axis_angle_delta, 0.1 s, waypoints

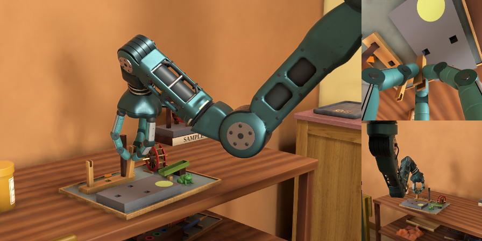R 479 282 102, 11 13 -99, -76 65 0, 8, tips 0 -14 151, 8 5 150, -11 7 151. Camera -563 690 412, 87 -44 -21, -45 -89 0

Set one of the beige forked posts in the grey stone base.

position: -0.8 -0.4 -1.6; rotation: 0.59 0.01 -0.80 0.4; gripper: 0.0; thumb: 0.0 1.1 -0.5; index: -0.8 -0.5 -0.5; middle: 1.2 -1.0 -0.8
